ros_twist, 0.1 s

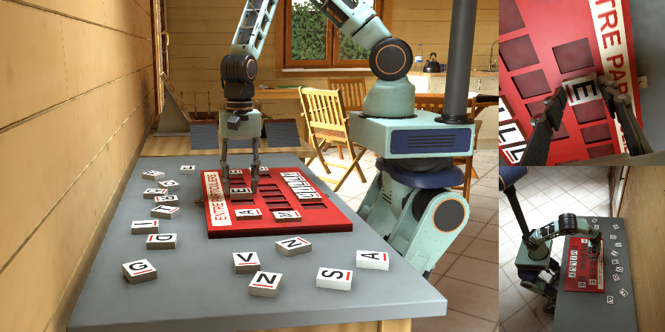R 430 79 36, 0 -1 -100, 100 0 0, 53. Base. Camera 550 1231 359, -12 -97 -23, -99 12 0

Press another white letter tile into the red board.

twist: {linear: {x: -0.001, y: -0.002, z: -0.034}, angular: {x: 0.00, y: 0.00, z: 0.00}}
gripper: {position: 0.044}
cmd_vel: {linear: {x: 0.000, y: 0.000}, angular: {z: 0.00}}
